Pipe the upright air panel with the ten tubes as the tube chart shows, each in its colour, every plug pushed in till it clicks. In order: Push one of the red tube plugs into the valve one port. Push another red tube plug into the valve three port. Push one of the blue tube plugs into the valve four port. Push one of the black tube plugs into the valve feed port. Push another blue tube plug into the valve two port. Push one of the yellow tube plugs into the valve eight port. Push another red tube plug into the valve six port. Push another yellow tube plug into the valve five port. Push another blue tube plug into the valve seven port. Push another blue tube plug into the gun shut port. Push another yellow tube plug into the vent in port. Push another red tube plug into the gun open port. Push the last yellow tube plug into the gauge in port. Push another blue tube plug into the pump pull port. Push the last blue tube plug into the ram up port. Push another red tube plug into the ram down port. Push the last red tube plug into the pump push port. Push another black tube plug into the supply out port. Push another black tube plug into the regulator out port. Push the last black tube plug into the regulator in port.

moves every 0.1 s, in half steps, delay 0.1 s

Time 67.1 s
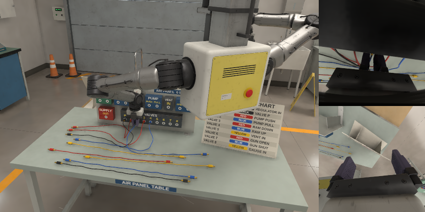C525 R624575611500600500591500543094e693530567 L467686583502600506599499484013e431599519

L503498513508500500500
L504496511513500499500
L503494515515500497500
L502494519517500498500
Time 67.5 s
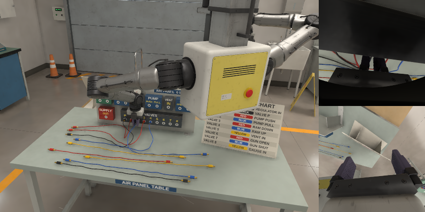C525 R624575611500600500590500543094e693530567 L468686585502599512599500484013e431600519

L503494523517500498500
L503494523513500497500
L503492525
L504492530508500500500
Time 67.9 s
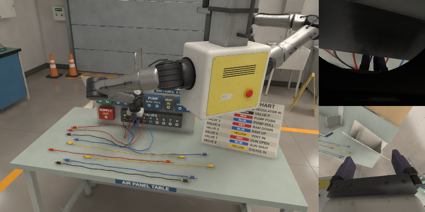C525 R624575611500600500590500543094e693530567 L468686587504598519599500484013e430601517

L504492530508500500500
hold
hold
hold
L500494516502500498500
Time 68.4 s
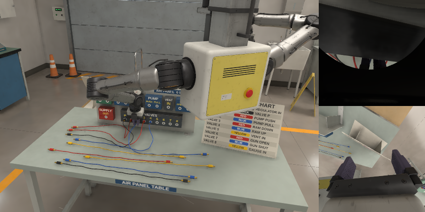C525 R624575611500600500590500543094e693530567 L468686588503598520599500483013e431601517

L499494512500502500513
L500494510
L500494510502500500500
hold
